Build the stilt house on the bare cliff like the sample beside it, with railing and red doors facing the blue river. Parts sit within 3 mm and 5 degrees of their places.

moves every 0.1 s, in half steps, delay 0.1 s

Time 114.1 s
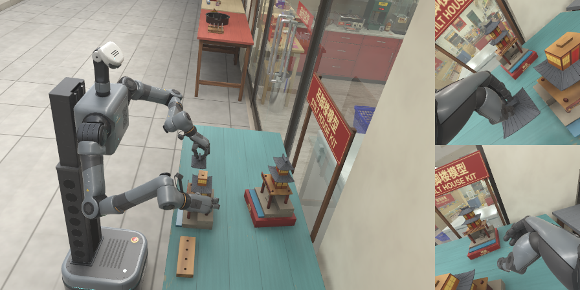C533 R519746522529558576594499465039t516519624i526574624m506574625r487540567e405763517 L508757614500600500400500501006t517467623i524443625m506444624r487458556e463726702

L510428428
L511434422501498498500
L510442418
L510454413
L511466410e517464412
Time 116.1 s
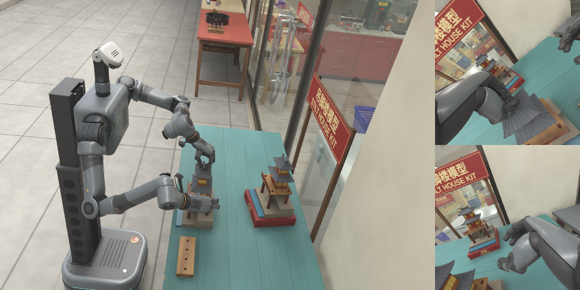C533 R519746522529558576594499465039t516519624i526574624m506574625r487540567e405763517 L513740573504600498400504502006t517467623i524443625m506444624r487458556e475715662

hold
L500504500
L500504500
L500506500
hold
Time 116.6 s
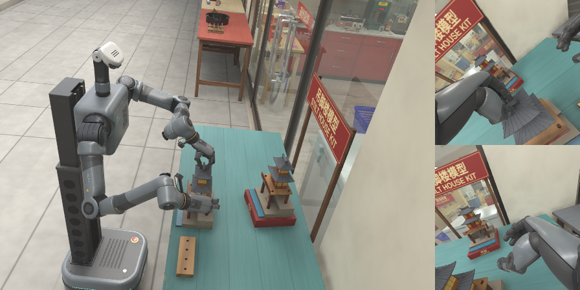C533 R519746522529558576594499465039t516519624i526574624m506574625r487540567e405763517 L513741573504600498400504504006t517467623i524443625m506444624r487458556e475716663

L497504501
L497506501500498500500
L500506500
L500506500
L500504500
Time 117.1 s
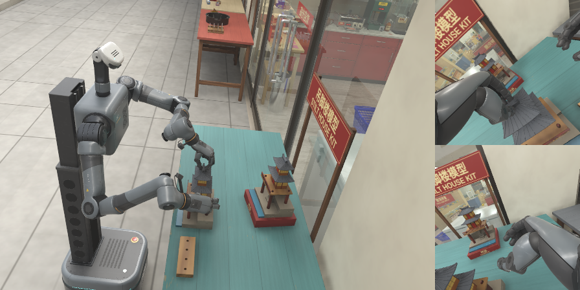C533 R519746522529558576594499465039t516519624i526574624m506574625r487540567e405763517 L513743573504600498400504503006t517467623i524443625m506444624r487458556e475717663

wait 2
Lt501490497i500505498m500504498
Lt500501500i500501500m500501500
Li500499500m500499500
Lt500501500i500498500m500498500
Lt500501500i500498500m500498500
Lt500502500i500497500m500497500
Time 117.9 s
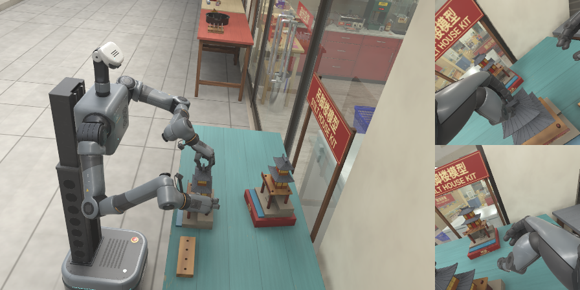C533 R519746522529558576594499465039t516519624i526574624m506574625r487540567e405763517 L513743573504600498400504503010t517469623i525442625m506442625r487458556e475717663

Lt500505500i501494500m500494500r500501504
Lt500503500r500501505
Lt500501500r500501505
Lt500499500r500501506
L500494500t500501500i500498500m500497500r500501505
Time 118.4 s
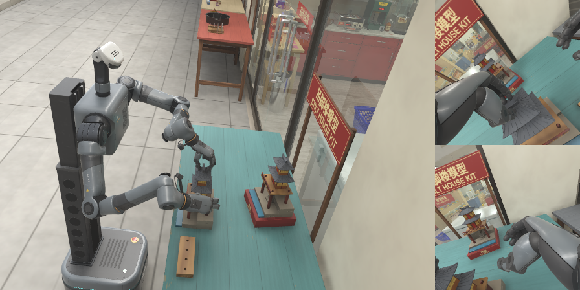C533 R519746522529558576594499465039t516519624i526574624m506574625r487540567e405763517 L513744573504600498400504503020t517473623i525435625m506436625r487459561e475717663

L500482500i500498500
L497464501r500500502
L495444502e506470496
L481432516
L457432536e507464531
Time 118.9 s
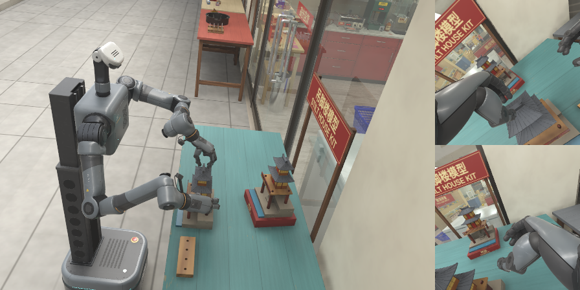C533 R519746522529558576594499465039t516519624i526574624m506574625r487540567e405763517 L512736573504600498400504503023t517473623i525433625m506433625r487460567e475713663

L442444552t500506501i501495500m500495500e506448552
L436460556t500509501i501491500m500491500e503432560
Re501498498 L445476549t500508500e498436553
L463488532e496450542
L478496517e495466522
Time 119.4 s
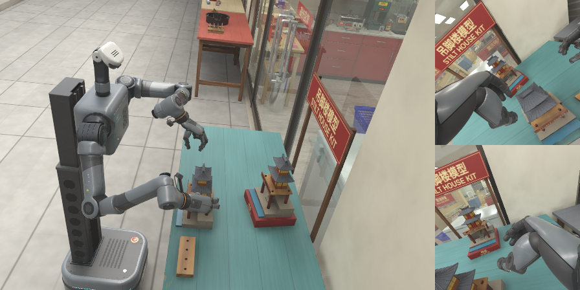C533 R519746523529558576594499465039t516519624i526574624m506574625r487540567e406763517 L498723585505600497400505503039t517481624i526425625m506425625r487460567e476700675

hold
hold
hold
hold
hold
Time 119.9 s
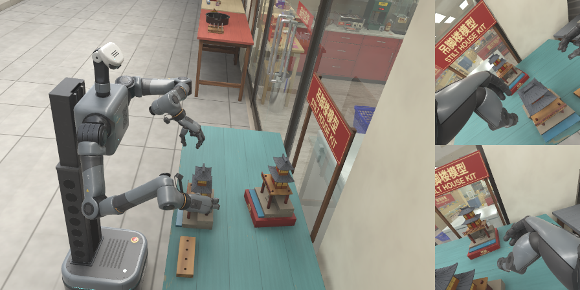C533 R519746522529558576594499465039t516519624i526574624m506574625r487540567e406764517 L495722587504600498400504503041t517482623i526424625m506424625r487460567e476695678

hold
hold
hold
hold
hold
